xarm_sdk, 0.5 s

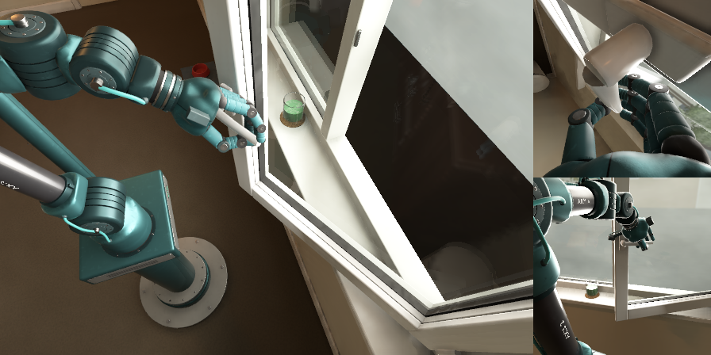R 430 -113 438, 76 -26 -60, 65 34 68, 0, tips 0 -17 145, 35 -4 141, 12 -4 141, -12 5 143, -35 3 143. Camera 352 -446 851, 15 48 -86, 95 -32 -1
arm.set_servo_cartesian([429.8, -113.2, 438.2, 131.4, 25.4, 91.4])
arm.set_gripper_position(0)
arm.move_thumb(0.0, -17.4, 144.7)
arm.move_index(34.5, -4.1, 140.8)
arm.move_middle(11.5, -4.0, 140.8)
arm.move_ring(-11.5, 5.5, 143.4)
arm.move_little(-34.5, 2.7, 143.0)

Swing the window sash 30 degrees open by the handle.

arm.set_servo_cartesian([405.4, -126.0, 450.6, 136.0, 28.1, 94.9])
arm.move_thumb(0.0, 17.0, 124.1)
arm.move_index(34.5, -4.9, 140.7)
arm.move_middle(11.5, -4.8, 140.6)
arm.move_ring(-11.5, 0.8, 141.3)
arm.move_little(-34.5, -3.5, 141.3)
